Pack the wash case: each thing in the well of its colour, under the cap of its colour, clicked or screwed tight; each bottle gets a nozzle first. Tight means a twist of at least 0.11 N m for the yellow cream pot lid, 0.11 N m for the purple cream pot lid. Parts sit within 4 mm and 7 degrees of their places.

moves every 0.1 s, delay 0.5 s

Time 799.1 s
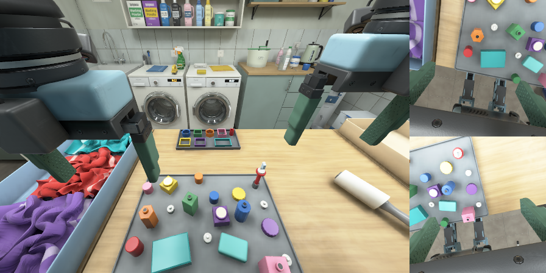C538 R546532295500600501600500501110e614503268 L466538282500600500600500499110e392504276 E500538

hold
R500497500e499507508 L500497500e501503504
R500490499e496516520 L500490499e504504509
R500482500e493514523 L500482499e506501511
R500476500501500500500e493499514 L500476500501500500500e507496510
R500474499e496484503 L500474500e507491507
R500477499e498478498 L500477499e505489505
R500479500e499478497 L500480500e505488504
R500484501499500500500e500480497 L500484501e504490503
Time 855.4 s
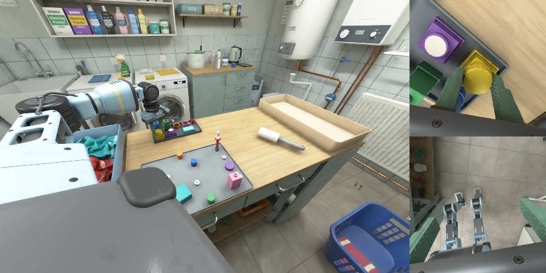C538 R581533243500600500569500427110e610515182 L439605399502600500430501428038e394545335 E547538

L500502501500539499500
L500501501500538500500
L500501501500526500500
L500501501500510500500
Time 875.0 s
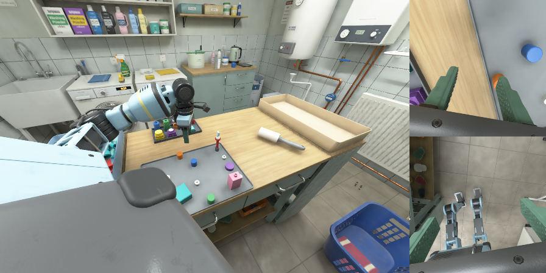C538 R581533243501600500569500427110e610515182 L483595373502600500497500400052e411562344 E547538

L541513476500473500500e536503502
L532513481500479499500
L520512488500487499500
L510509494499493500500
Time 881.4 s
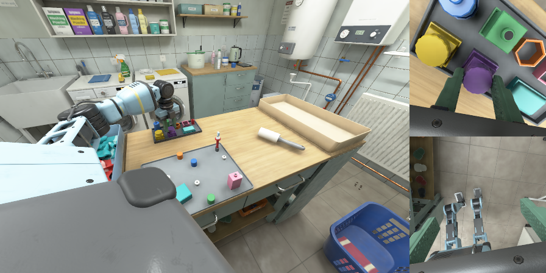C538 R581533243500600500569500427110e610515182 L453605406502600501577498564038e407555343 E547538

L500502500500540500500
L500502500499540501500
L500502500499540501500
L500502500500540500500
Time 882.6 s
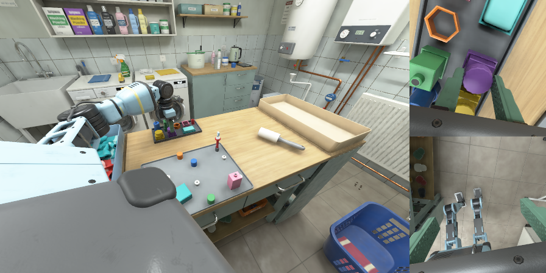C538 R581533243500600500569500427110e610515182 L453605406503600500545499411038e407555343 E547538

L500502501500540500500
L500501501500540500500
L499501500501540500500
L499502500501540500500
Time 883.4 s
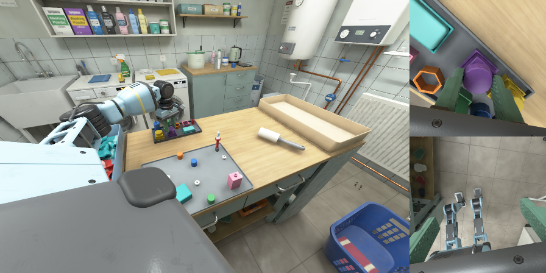C538 R581533243500600500569500427110e610515182 L454605406502600499433501426038e408556343 E547538

L500502501500540500500
L500501501500540500500
L500501500500534500500
L500501500500518500500
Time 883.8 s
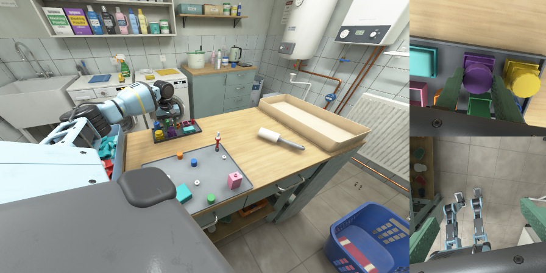C538 R581533243500600500569500427110e610515182 L453605406502600500403502476038e408556343 E547538

hold
hold
L500501500500500500510
hold
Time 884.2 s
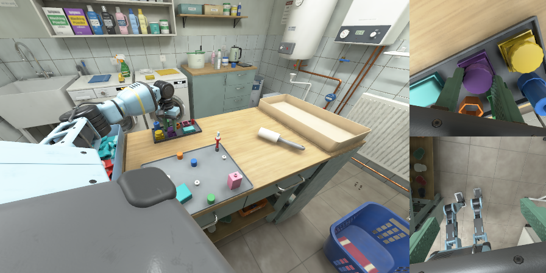C538 R581533243500600500569500427110e610515182 L453605406501600500406501534038e408556343 E547538

hold
hold
hold
L499499500500494500500
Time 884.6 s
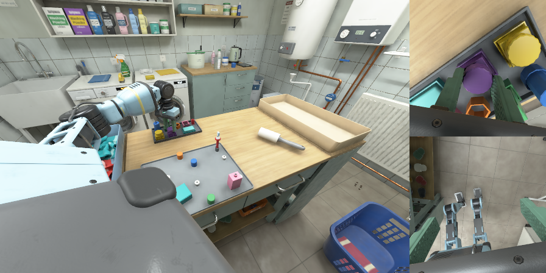C538 R581533243500600500569500427110e610515182 L453605406501600500410501543038e407556343 E547538

L499498501500486499500
L500499500500471499500
L500500500500457500500
L500500500500450500500
L501500500500448500500
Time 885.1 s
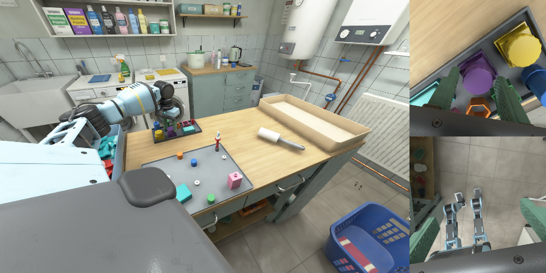C538 R581533243500600500569500427110e610515182 L453605405501600500409501542048e407556343 E547538

L500500500500447500500
L500500500500447500500
L500500500501447500500
L500500500501447500500e499499500
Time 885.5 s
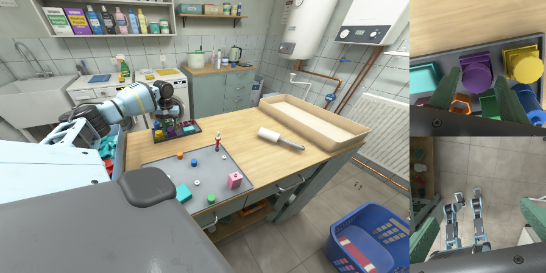C538 R581533243500600500569500427110e610515182 L453605406502600500400502493048e407556343 E547538

L500500500500448500500
L500500500500448500500
L500500500500447500500
L500500500500447500500
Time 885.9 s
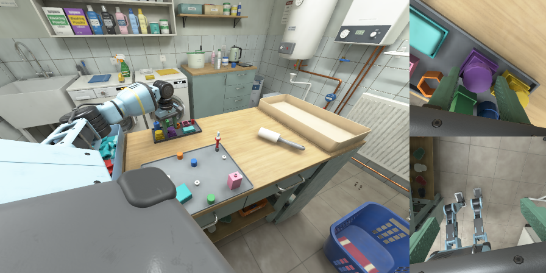C538 R581533243500600500569500427110e610515182 L453605406502600500436502423048e407557343 E547538

L500500500500448500500e500498500
L500500500500448500500
L500499500501447500500
L500501500501447500500
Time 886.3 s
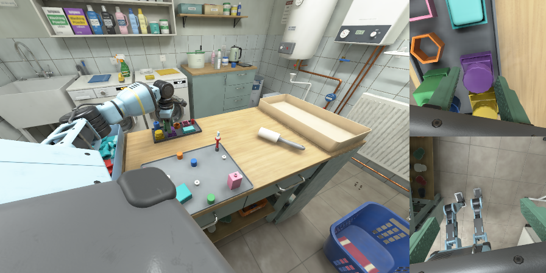C538 R581533243500600500569500427110e610515182 L453605406501600501510501401048e407557343 E547538

L500501500500447499500
L500500500500447499500
L500500500500448500500
L500500500500448500500
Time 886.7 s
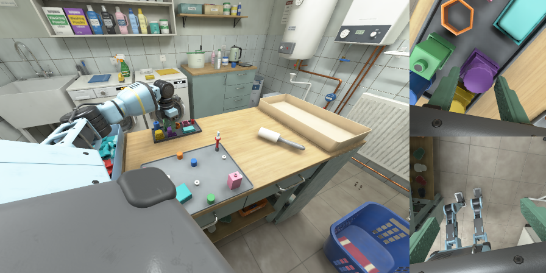C538 R580533243500600500569500427110e610515182 L453605406501600500578500438048e408557343 E547538

L500500500501447500500
L500500500501447500500e499498500
L500500500500448500500
L500499500500448500500
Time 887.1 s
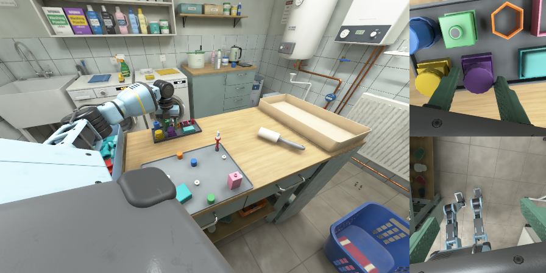C538 R580533243501600500569500427110e610515182 L453605406501600500599499514048e408558343 E547538

L501500500500448500500
L500500500501447500500
L500500500501447500500
L500500500500449500500
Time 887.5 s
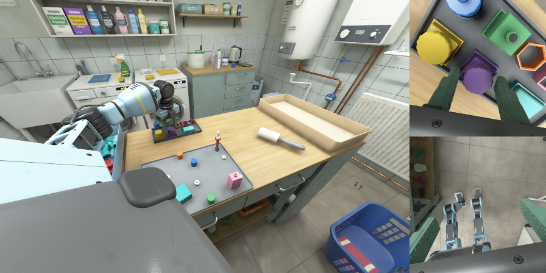C538 R580533243500600500569500427110e610514182 L453605406501600500559500581048e408558343 E547538

L500500500500465500500e500499500
hold
hold
L500501499500500500500
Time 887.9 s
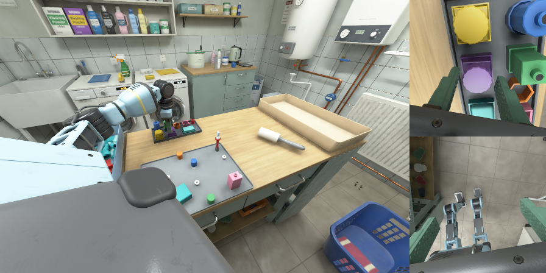C538 R580533243500600500569500427110e609514182 L453605406501600500484500599048e408559343 E547538

hold
L500500500
L500499501500500500460
L500500500500500500460
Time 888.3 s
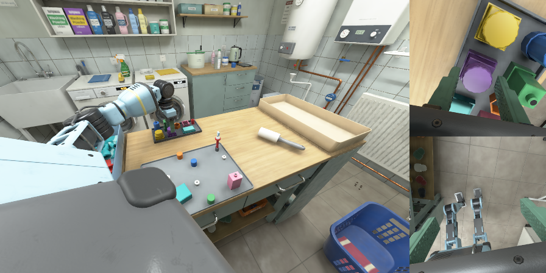C538 R580533243501600500569500427110e610515182 L453605406501600500446501584048e409559343 E547538

L500500500500500500460
L500501500500500500490
L500501500500500500490
L500502500500500500490
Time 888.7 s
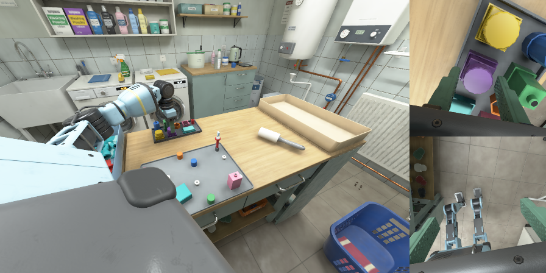C538 R581533243500600500569500427110e610515182 L453605405501600500445501584048e408559343 E547538

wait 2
L500503500500501500500
L500503500500514500500
L500502500499530500500
L500502500499538500500
L500503500499540500500
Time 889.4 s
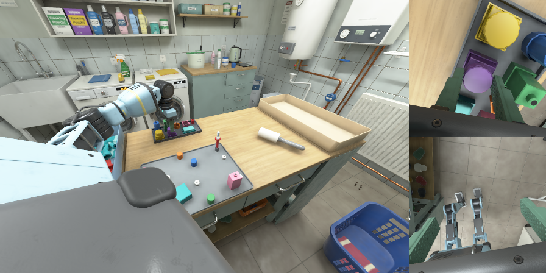C538 R581533243500600500569500427110e610515182 L453605406501600500445501584037e408559343 E547538

L500503500499540500500
L499502500499540500500
L499502500499541500500
L500502500499541500500
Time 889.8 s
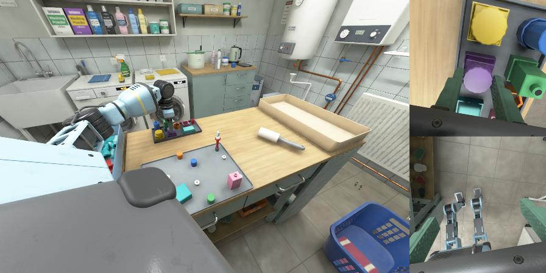C538 R581533243500600500569500427110e610515182 L453605406501600500472500596037e408559343 E547538

L500503500499540500500
L500503500499540500500
L499502500500541500500
L499502500500541500500
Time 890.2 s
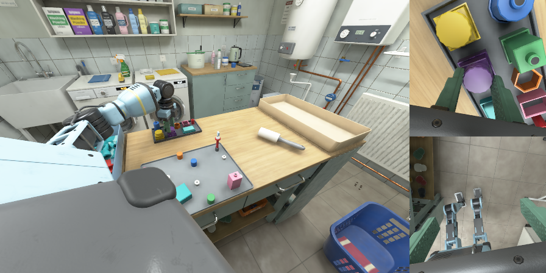C538 R581533243500600500569500427110e610515182 L453605406502600500531500595037e408559343 E547538

L499502500499540501500
L500503500499540501500
L500503500499540501500
L499502500500541500500
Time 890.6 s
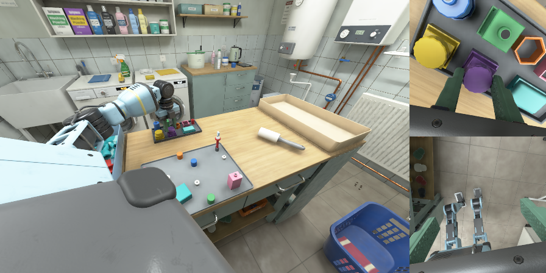C538 R581533243500600500569500427110e610515182 L453605406502600500580499560037e408559343 E547538

L499502500500541500500
L499502500499540501500
L499502500499540501500
L499503500500540501500
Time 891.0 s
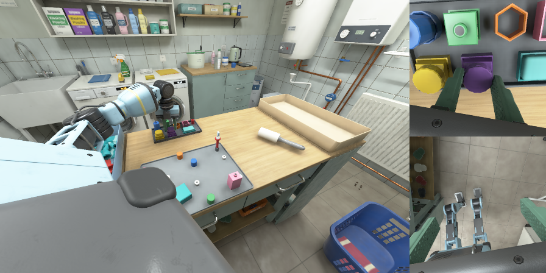C538 R581533243500600500569500427110e609515182 L453605406501600500600499504037e408559343 E547538

L499502500500540500500
L499502500500540501500
L500502500500540501500
L500503500500540501500
